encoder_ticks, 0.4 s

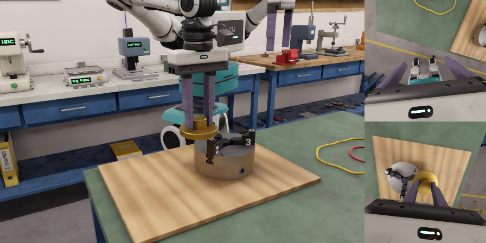R joints -11 118 -3 85 -61 80 19, 390 -566 163, 0 0 -100, -42 -91 0, 40. L joints 128 2 -94 81 -52 94 -101, 368 -59 293, 0 0 -100, 0 -100 0, 128. Torso joints 384. Base. Camera 773 -1094 394, -60 73 -33, 78 63 -3
1927,3389,2018,3010,1352,2954,2263,40,3507,2069,978,2967,1458,3115,896,128,384,0,0,2048

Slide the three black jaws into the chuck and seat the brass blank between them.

1883,3446,2077,3139,1381,2895,2407,1,3508,2071,979,2970,1458,3113,898,128,385,0,0,2048
